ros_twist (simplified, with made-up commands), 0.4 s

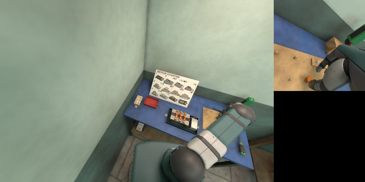R 504 -550 62, -2 -4 -100, 65 -76 1, 13, tips 15 27 125, 15 67 125, 7 44 74. Base. Camera 15 180 956, 62 6 -78, 9 -100 0

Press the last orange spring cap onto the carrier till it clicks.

twist: {linear: {x: -0.003, y: -0.001, z: -0.060}, angular: {x: 0.00, y: 0.00, z: 0.00}}
gripper: {position: 0.014}
thumb: {thumb_x: 0.000, thumb_y: 0.000, thumb_z: 0.000}
index: {index_x: 0.000, index_y: 0.000, index_z: 0.000}
middle: {middle_x: 0.000, middle_y: 0.000, middle_z: 0.000}
cmd_vel: {linear: {x: 0.000, y: 0.000}, angular: {z: 0.000}}
